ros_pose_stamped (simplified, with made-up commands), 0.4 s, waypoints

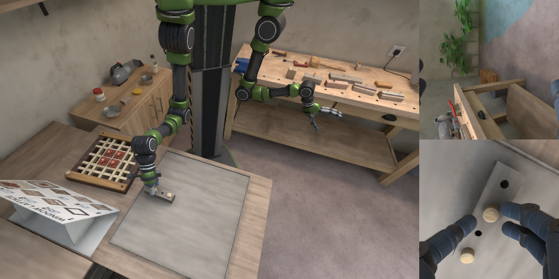R 449 -460 70, -3 0 -100, -98 17 3, 25, tips 0 -22 146, 12 20 147, -12 20 146. L 402 521 148, 66 62 -42, -31 -28 -91, 126, tips 0 75 145, 12 -74 147, -12 -74 147. Base. Camera 915 -400 882, -61 25 -75, 34 94 4
right_pose: {position: {x: 0.4488, y: -0.4596, z: 0.0703}, orientation: {x: 0.644, y: -0.765, z: -0.012, w: 0.011}}
right_gripper: {position: 0.0249}
right_thumb: {thumb_x: 0.0000, thumb_y: -0.0217, thumb_z: 0.1460}
right_index: {index_x: 0.0115, index_y: 0.0204, index_z: 0.1467}
right_middle: {middle_x: -0.0115, middle_y: 0.0202, middle_z: 0.1465}
left_pose: {position: {x: 0.4017, y: 0.5209, z: 0.1483}, orientation: {x: -0.772, y: 0.335, z: -0.214, w: 0.496}}
left_gripper: {position: 0.1261}
left_thumb: {thumb_x: 0.0000, thumb_y: 0.0752, thumb_z: 0.1454}
left_index: {index_x: 0.0115, index_y: -0.0740, index_z: 0.1466}
left_middle: {middle_x: -0.0115, middle_y: -0.0740, middle_z: 0.1465}
base: {forward: 0.0000, left: 0.0000, turn_left: 0.000}

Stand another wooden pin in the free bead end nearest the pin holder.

right_pose: {position: {x: 0.4485, y: -0.4598, z: 0.0578}, orientation: {x: 0.644, y: -0.765, z: -0.012, w: 0.011}}
right_gripper: {position: 0.0250}
right_thumb: {thumb_x: 0.0000, thumb_y: -0.0215, thumb_z: 0.1460}
right_index: {index_x: 0.0115, index_y: 0.0210, index_z: 0.1469}
right_middle: {middle_x: -0.0115, middle_y: 0.0205, middle_z: 0.1465}
left_pose: {position: {x: 0.4014, y: 0.5216, z: 0.1481}, orientation: {x: -0.772, y: 0.335, z: -0.214, w: 0.496}}
left_index: {index_x: 0.0115, index_y: -0.0741, index_z: 0.1465}
left_middle: {middle_x: -0.0115, middle_y: -0.0741, middle_z: 0.1465}
base: {forward: -0.0001, left: 0.0000, turn_left: -0.001}
